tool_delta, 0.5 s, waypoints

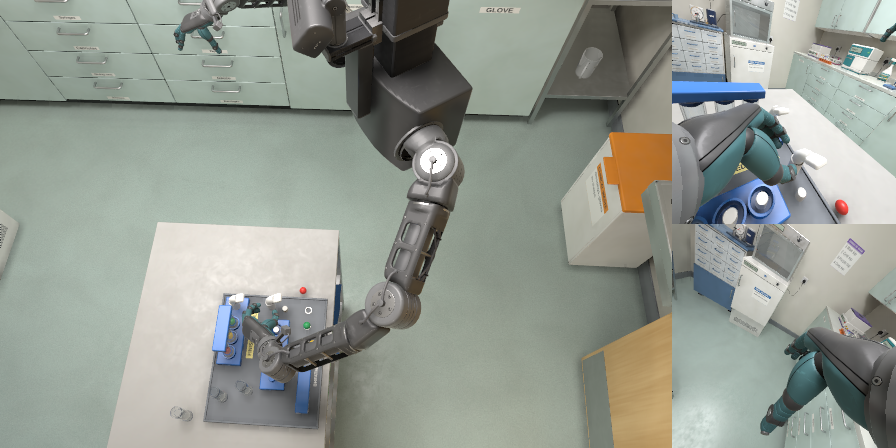R -457 1227 1164, -5 100 -4, -99 -5 14, 96, tips 15 -12 123, 21 106 124, 4 106 125, -13 107 122. L -250 1478 414, 20 70 69, 96 0 -28, 36, tips 16 -24 123, 23 -74 125, 6 -74 125, -10 -40 65. Camera 1570, -3 91 42, 100 3 0

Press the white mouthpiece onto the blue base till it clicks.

R500500500 L498494509500500501510t499507501i500498500m500496501r500501501
